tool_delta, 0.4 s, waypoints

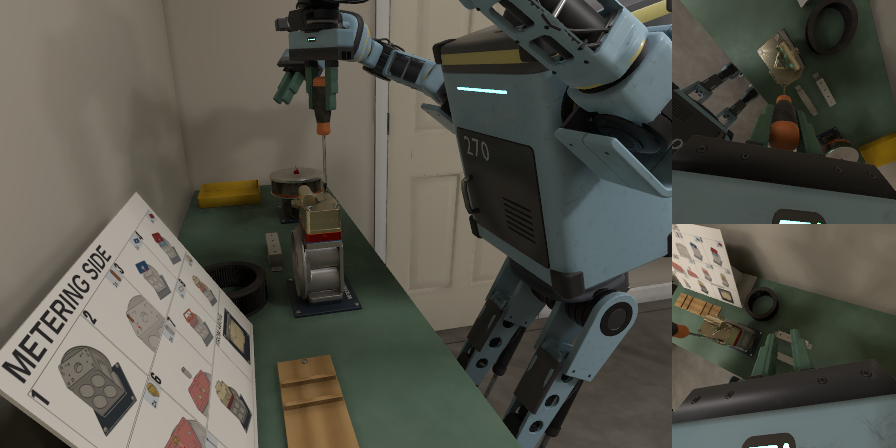R -122 63 1013, -46 76 -45, -70 0 71, 20. L -27 62 813, 0 100 1, -80 -1 59, 29. Base. Camera 1276, -1 35 94, 100 3 0

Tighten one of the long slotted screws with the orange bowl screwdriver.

R500500500 L499502502500500585482 B500500500
